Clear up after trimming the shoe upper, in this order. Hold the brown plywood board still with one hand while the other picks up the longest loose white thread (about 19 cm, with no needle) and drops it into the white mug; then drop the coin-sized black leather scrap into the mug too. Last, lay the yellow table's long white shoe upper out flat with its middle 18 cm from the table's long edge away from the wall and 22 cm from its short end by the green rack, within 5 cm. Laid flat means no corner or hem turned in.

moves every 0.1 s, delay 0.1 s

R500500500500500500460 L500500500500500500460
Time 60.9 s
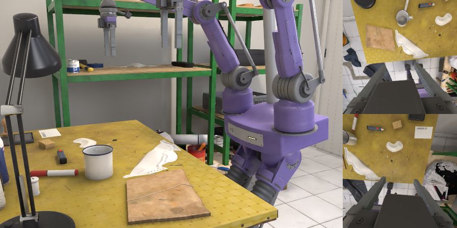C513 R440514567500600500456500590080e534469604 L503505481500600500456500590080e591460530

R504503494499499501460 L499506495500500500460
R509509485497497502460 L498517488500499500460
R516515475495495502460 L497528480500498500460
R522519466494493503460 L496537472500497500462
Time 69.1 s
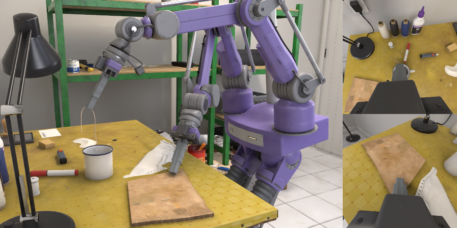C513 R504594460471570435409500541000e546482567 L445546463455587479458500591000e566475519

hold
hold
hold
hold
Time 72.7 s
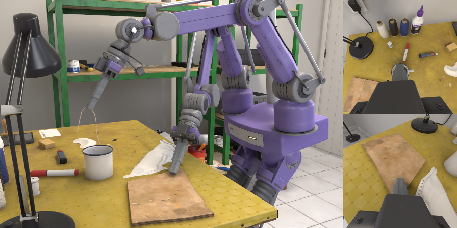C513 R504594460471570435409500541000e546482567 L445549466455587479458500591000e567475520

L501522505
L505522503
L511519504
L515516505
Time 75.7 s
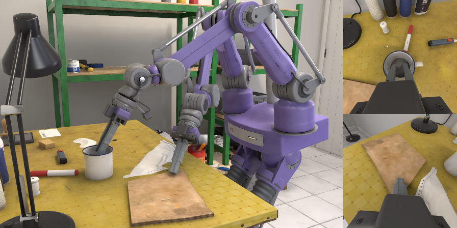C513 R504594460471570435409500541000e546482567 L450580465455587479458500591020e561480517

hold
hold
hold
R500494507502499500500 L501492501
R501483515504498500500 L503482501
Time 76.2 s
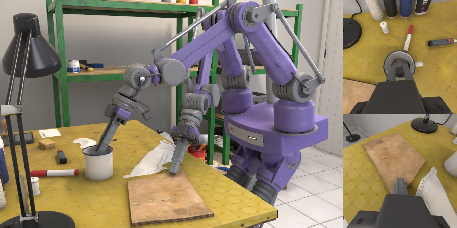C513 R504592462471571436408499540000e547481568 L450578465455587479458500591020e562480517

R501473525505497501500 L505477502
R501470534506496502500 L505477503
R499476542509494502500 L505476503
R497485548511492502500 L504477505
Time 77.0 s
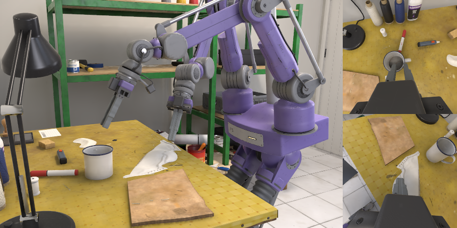C513 R502579499479585452403486518000e553463595 L453562478460590481460502592020e569472524

R495499552512490501500 L495508552502503491500
R495499552512490501500 L496509553503504491500
R495499552512489500500 L496508553503504491500
R495499552512489500500 L495508552503504490500
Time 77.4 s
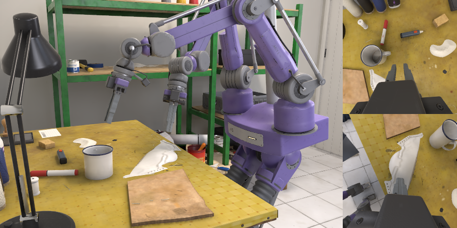C513 R499578522484592465401483499000e557459605 L450565501472595487466503594020e564474529

R495499552511489499500 L495508552503504490500
R495499552511489499500 L495508553504504491500
R495499552511489499500 L496508553504504491500
R495500553511489498500 L496508552504504491500
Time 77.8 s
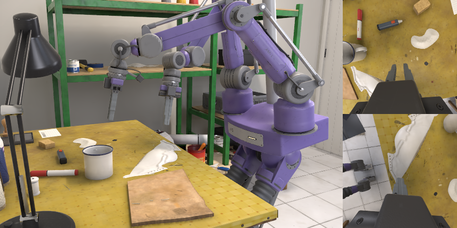C513 R496578545490597478403486480000e562457612 L447569525486599493472503596020e557480535

R495499553511489498500 L495511551504504491500
R495499552510488497500 L495516549503503492500
R495499551510488497500 L497524540503503493500
R495499548510489497500 L498531530503502495500
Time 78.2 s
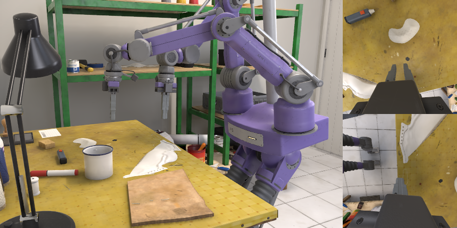C513 R494577568497600492408494461000e565456616 L445576545497600498477501597020e548490541

R496499538508492497500 L499530517502501497500
R498500526505494498500 L499524505
R499500513 L500513500
L500504499
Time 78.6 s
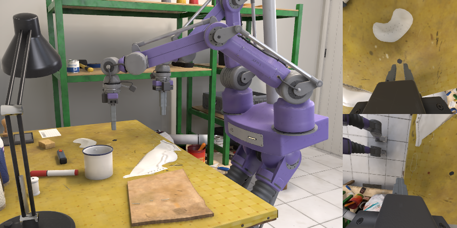C513 R492577580500600499412500453000e566456616 L445586550500600500478500598020e544495543

hold
hold
L500500500
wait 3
L501507500500500500512
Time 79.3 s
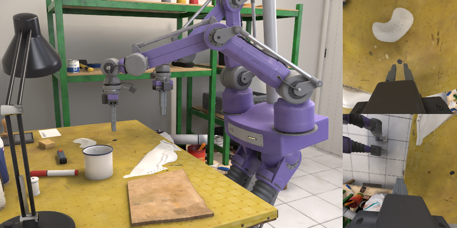C513 R492577580500600500412500453000e566456616 L445587550500600500478500598020e544495543

L501515500
L501520500
L501521500
L501517500
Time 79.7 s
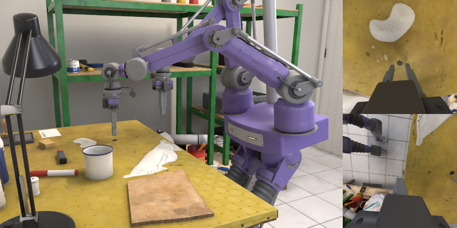C513 R492577580500600500412500453000e566456616 L445594550500600500478500598032e542498543

L501512500
L500506500
hold
hold
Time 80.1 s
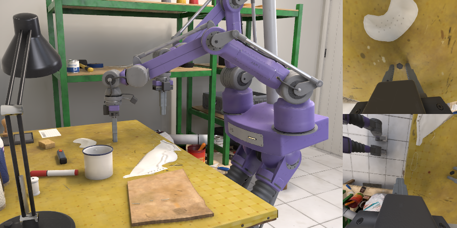C513 R492577580500600500412500453000e566456616 L445597550500600500478500598032e542499543

L500501500500500500468
hold
hold
hold
hold
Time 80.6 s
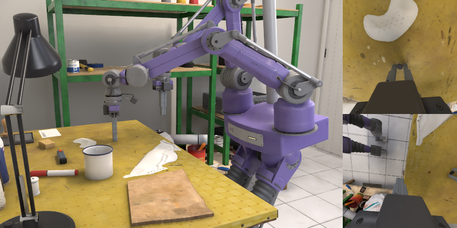C513 R492577580500600500412500453000e566456616 L445597550500600500478500598018e542499543

hold
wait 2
L500489495
L500476489499499501500
L501467481499498501500
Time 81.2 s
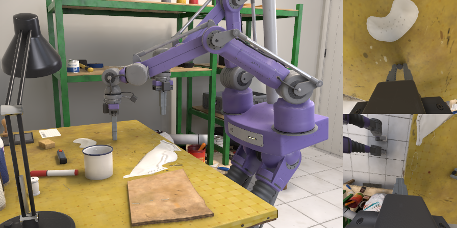C513 R492577580500600500412500453000e566456616 L445591547499600499477501597018e543496542

L501464473499498502500
L501467464499497502500
L501474456499496503500
L501482451499495503500
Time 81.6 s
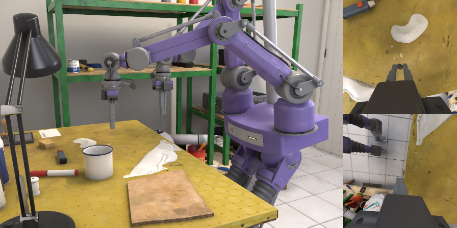C513 R492577580500600500412500453000e566456616 L446577530496600498472501596018e549489537

L501487449499495503500
L501489448499495503500
L502489448499495503500
L502489448499495504500
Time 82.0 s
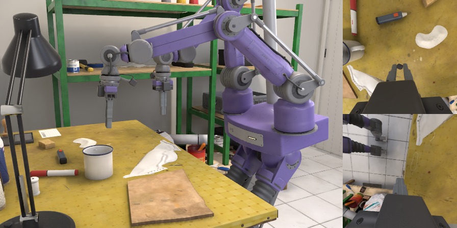C513 R492577580500600500412500453000e566456616 L447573509492600496465501594018e552486529

L501489448499495504500
L501489448499495503500
L502490448499495503500
L501493449499495504500
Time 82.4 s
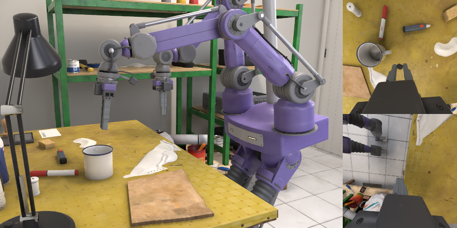C513 R492577580500600500412500453000e566456616 L449568486488599495458500591018e554486521

L501497452499496503500
L501508460499497502500
L501518469
L500521479499499501500
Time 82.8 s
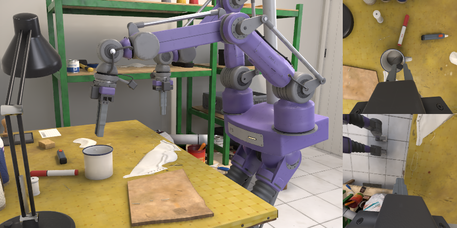C513 R492577580500600500412500453000e566456616 L449571468484599493454499589018e553491514

L500519488
L501511494
hold
hold
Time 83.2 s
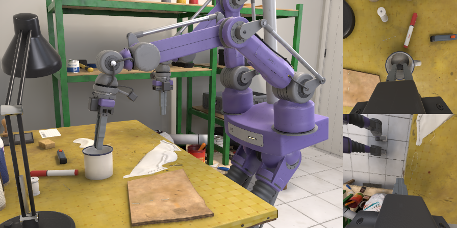C513 R492577580500600500412500453000e566456616 L450576465484598492454499589018e552493513

hold
hold
hold
L500499501
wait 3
L500500500500500500518
hold
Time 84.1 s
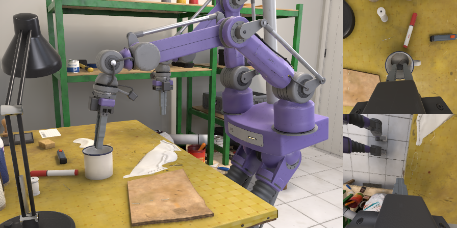C513 R492577580500600500412500453000e566456616 L450576465484598492454499589018e552493513

hold
hold
hold
hold
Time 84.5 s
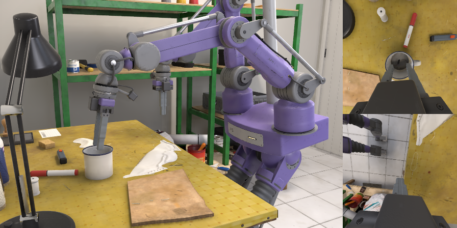C513 R492577580500600500412500453000e566456616 L450576465484598492454499589036e552493513

hold
hold
hold
R500500488500500500536 L501487501
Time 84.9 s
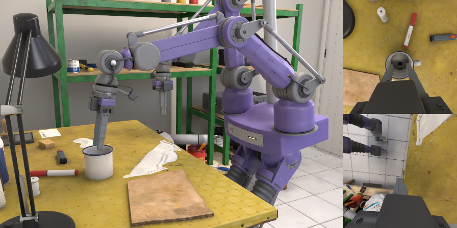C513 R492577580500600500412500453000e566456616 L450576465484598492454499589036e552493513

R500500475 L504475500501500499500
R500500466 L518475497502499496500
R501500460 L533483493503498493500
R501501458 L540501491504497492500
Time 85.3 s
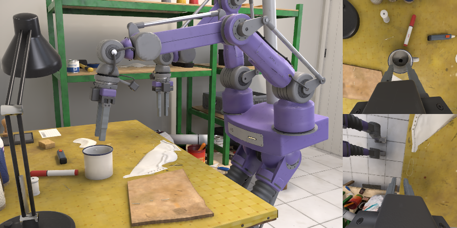C513 R493577568500600500412500453035e561457613 L455567465488599494453500588036e556488513

R501503458500500500500 L539520490504497491500
R500508460 L528533492503498493500
R500514465 L516538495502499496500
R500518478 L507534498501500498500
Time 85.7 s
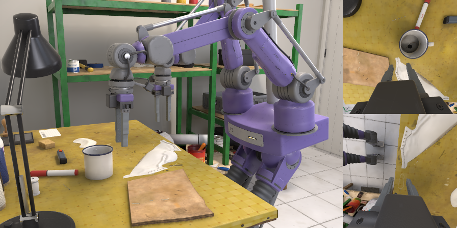C513 R493581549500600500412500453036e553460605 L470579461499600499449500586036e558487510

R500519491 L503525500
R500512498 L501513500
L500504500
hold
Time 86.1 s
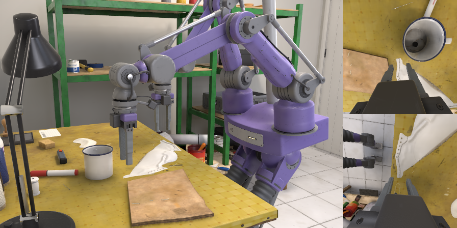C513 R493586546500600500412500453036e550462601 L471586461500600500450500586036e556489509

hold
hold
R500508500500499500500 L500508500500499500500
R500516499500498500500 L500516500500498500500
R500521498500498500500 L500522500500498500500
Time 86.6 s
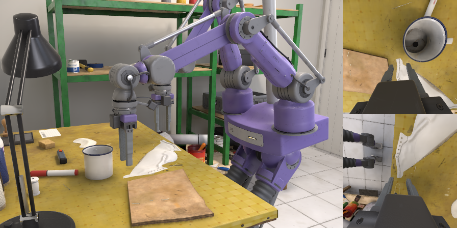C513 R493589546500600500413500451036e548463600 L471589461500600500448500586036e556491509

R500522498500498500500 L500523500500498500500
R500518499 L500519500
R500512499 L500512500
R500506500 L501506500
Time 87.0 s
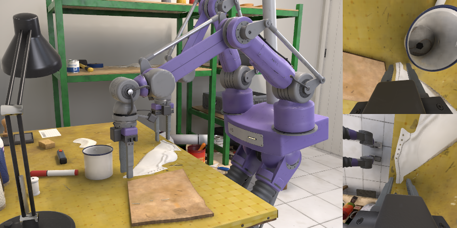C513 R493597546500600500413500450036e544466595 L471597461500600500447500585036e554494508

hold
hold
R500501500500500500464 L500501500500500499464
hold
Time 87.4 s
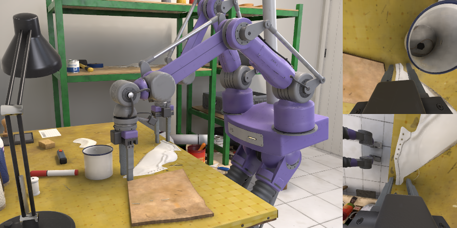C513 R494597546500600500413500450025e544467595 L471597461500600500447500585026e554494508

hold
hold
hold
hold
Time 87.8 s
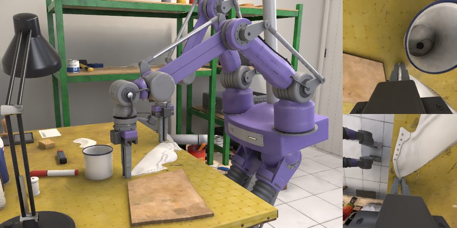C513 R494597545500600500413500450007e544467595 L471597462500600500447500585007e553494508

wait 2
R497489502500499500500 L500489499500499500500
R494476505500498500500 L499476502500498500500
R487469512501497500500 L497468509499497501500
R479468519501495500500 L495468515499495501500
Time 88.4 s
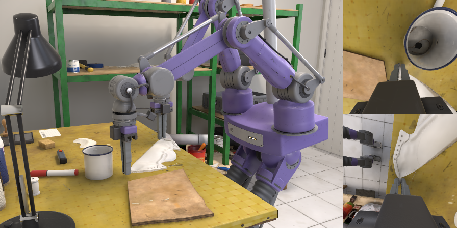C513 R491591547500600500414500448007e547464600 L471591463500600501445500583006e556490510

R469477527500492500500 L492478521499492500500
R462489533500490500500 L489489526500490500500
R459496535501490500500 L489496529500490500500
R458499535501489500500 L490498530500490500500
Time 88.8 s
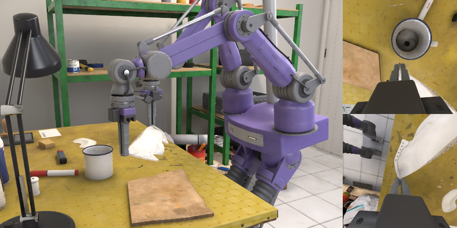C513 R477583558500600500421500438007e546463604 L467583473500600500435500576006e556487515

R458500535500489501500 L490499531500489500500
R458499534500489501500 L490500532500489500500
R457499533501489501500 L490500533500489500500
R457500533501489500500 L489500534500489500500
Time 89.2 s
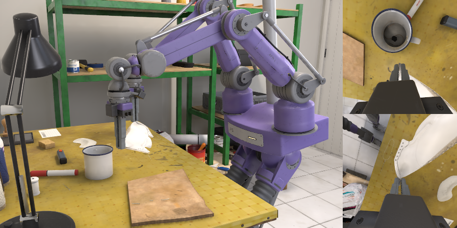C513 R458582573500600499433500426006e537467605 L462583487500600500424500565006e554486520

R457500533501489500500 L489500535500489500500
R456500533500489501500 L490500536500489500500
R456500532500488501500 L490499538500488500500
R456499532500488501500 L490499539500488500500
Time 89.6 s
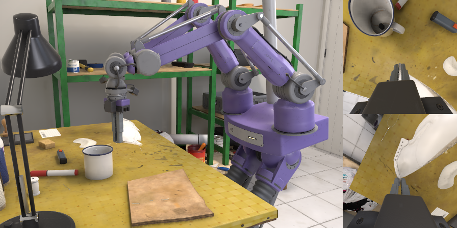C513 R438582587500600500446500416006e525474608 L457582502500600500414500551006e552486526

R456500531501489501500 L490500540500488500500
R457502530501489500500 L490503540500489500500
R463510526500490500500 L491510535499490500500
R470519521500492501500 L492518528499492500500
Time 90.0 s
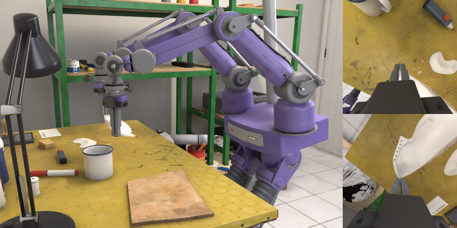C513 R419583599501600500462500408005e513485611 L452583520500600500406500535006e550488532

R481525513501495501500 L495525518500495500500
R490528506501497501500 L498529508500497500500
R496524502 L500524502
R499516501 L500516500
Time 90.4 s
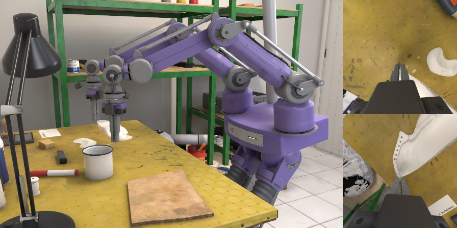C513 R412594604500600500468500405005e507493612 L450594527499600500404500528005e546493534

R501508500 L501508499
L501503499
hold
hold
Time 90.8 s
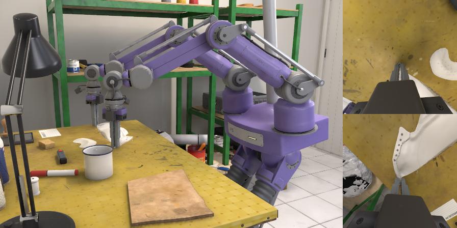C513 R412597604500600500468500405005e506494612 L450597527499600500404499528005e545494534

R500501500
R500501500500500500531 L500501498500500499531
hold
hold
hold
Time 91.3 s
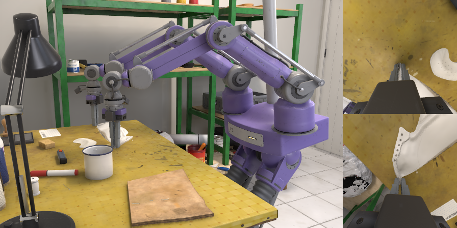C513 R412597605500600500468500405022e506494612 L450597527500600500404500528024e545495534

hold
hold
hold
hold
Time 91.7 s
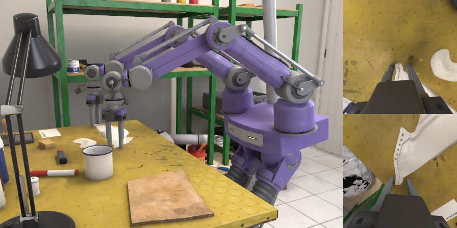C513 R412597604500600500468500405036e506494612 L450597527500600500404500528036e545495534

R500490499 L500490500
R501479500 L501479500
R503468500 L503468501
R506461500 L506462501
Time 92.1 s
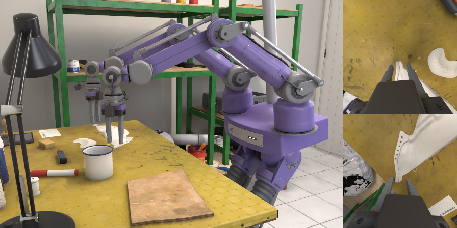C513 R413586604500600500468500405036e509490612 L451586527500600500404500528036e547491534

R511458501 L511459501
R517459502 L517459501
R521461502 L521461501
R521465502 L521465502
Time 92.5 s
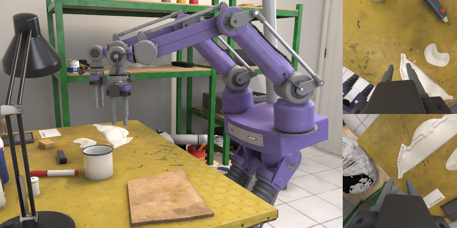C513 R419570605500600500468500405036e519479613 L457571527500600500404500528036e557480534

R516474501 L517473501
R511483501 L511482501
R505492500 L505492500500500500500
R501498500 L501498500
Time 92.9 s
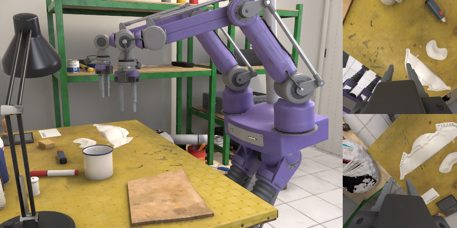C513 R424562606500600500468500405036e525473613 L463562528500600500404500528036e563474535

R500500500
hold
hold
hold
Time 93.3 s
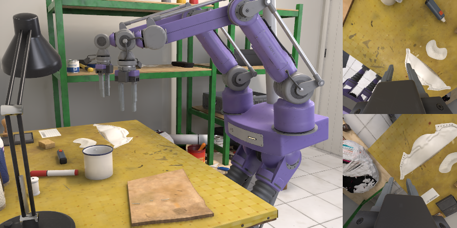C513 R424562606500600500468500405036e525473613 L463562528500600500404500528036e563474535

hold
hold
hold
hold
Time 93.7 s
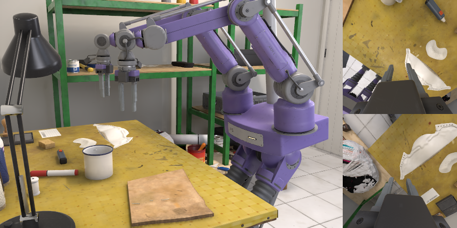C513 R424562606500600500468500405036e525473613 L463562528500600500404500528036e563474535

done
